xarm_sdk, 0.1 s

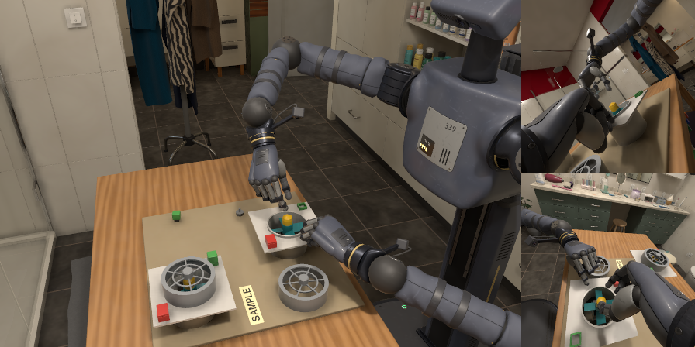R 466 -87 149, -33 24 -91, 58 81 0, 17, tips 15 24 124, 16 69 125, 6 43 74, -10 40 66, -21 39 59. L 436 -14 85, 26 -72 -64, -22 60 -77, 0, tips 21 -44 80, 17 -48 125, 6 -44 74, -10 -40 66, -22 -39 60. Base. Camera 837 703 757, -31 -79 -52, -93 37 -2
right.set_servo_cartesian([465.7, -86.8, 149.1, -180.0, -24.0, 144.2])
right.set_gripper_position(150)
right.move_thumb(14.9, 24.4, 124.0)
right.move_index(15.5, 69.3, 124.9)
right.move_middle(6.2, 43.4, 73.5)
right.move_ring(-9.7, 40.0, 65.9)
right.move_little(-21.4, 39.1, 59.4)
left.set_servo_cartesian([436.2, -14.4, 84.7, -129.8, -0.1, -160.1])
left.set_gripper_position(0)
left.move_thumb(20.9, -44.1, 80.4)
left.move_index(17.2, -47.8, 124.5)
left.move_middle(6.0, -43.8, 74.3)
left.move_ring(-9.9, -40.1, 66.3)
left.move_little(-22.3, -38.5, 59.6)
base.move(0.0, 0.0, 0.0)

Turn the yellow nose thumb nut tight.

right.set_servo_cartesian([466.0, -87.1, 123.9, -179.6, -31.7, 149.5])
right.set_gripper_position(180)
right.move_thumb(14.7, 22.0, 124.3)
right.move_index(15.3, 72.0, 125.1)
right.move_middle(6.1, 43.4, 74.0)
right.move_ring(-9.9, 40.0, 66.6)
right.move_little(-21.2, 39.1, 59.7)
left.set_servo_cartesian([436.4, -14.2, 84.8, -129.8, -0.1, -160.1])
left.move_thumb(21.0, -44.6, 80.2)
left.move_index(17.1, -47.4, 124.7)
left.move_middle(5.9, -43.4, 74.8)
left.move_ring(-10.2, -40.4, 65.7)
left.move_little(-22.3, -38.5, 59.5)
base.move(-0.1, 0.0, 0.0)
